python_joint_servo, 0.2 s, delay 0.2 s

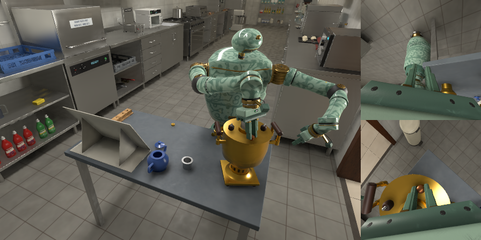R joints 111 3 -69 50 117 -117 51, 679 -27 293, 22 14 -96, 55 -84 0, 19. L joints 92 62 -89 99 147 -112 105, 433 299 87, -43 -27 -86, 54 -84 -1, 21. Torso joints 199. Base. Camera 1390 -265 788, -85 -6 -52, -7 100 0
right.servo_j([1.941, 0.057, -1.210, 0.867, 2.036, -2.040, 0.894])
right.gripper.move(0.019)
left.servo_j([1.602, 1.088, -1.548, 1.733, 2.569, -1.962, 1.837])
left.gripper.move(0.021)
torso.move(0.199)
base.move(0.000, 0.000, 0.000)

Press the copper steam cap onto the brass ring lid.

right.servo_j([1.927, 0.063, -1.214, 0.880, 2.026, -2.029, 0.894])
right.gripper.move(0.000)
left.servo_j([1.603, 1.086, -1.548, 1.731, 2.570, -1.964, 1.838])
